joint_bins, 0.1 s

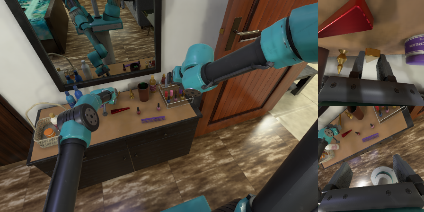R joints -5 7 136 -66 18 -102, 520 -269 427, 49 6 -87, -24 -95 -21, 94. L joints -8 87 42 -7 20 154, 910 34 49, 53 -32 -79, 56 83 3, 30. Camera 45 -25 868, 64 -21 -74, -31 -95 0

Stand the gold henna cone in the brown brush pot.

128 128 128 128 128 128 255 125 123 133 125 129 111 77
